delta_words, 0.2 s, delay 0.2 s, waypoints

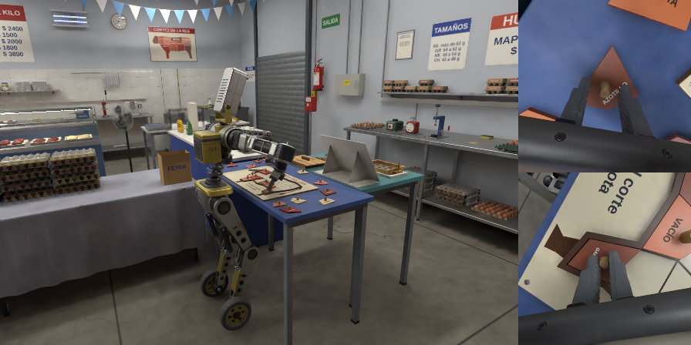R 47 590 1742, -43 89 14, 31 0 95, 12. L 74 601 2430, 12 99 -7, -53 0 -85, 34. Base. Camera 629, -1 27 96, 100 2 0

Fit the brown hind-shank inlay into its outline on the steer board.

R left 1 away 1 cw 1 close 12 L down 2 tipaway 0 B500500500
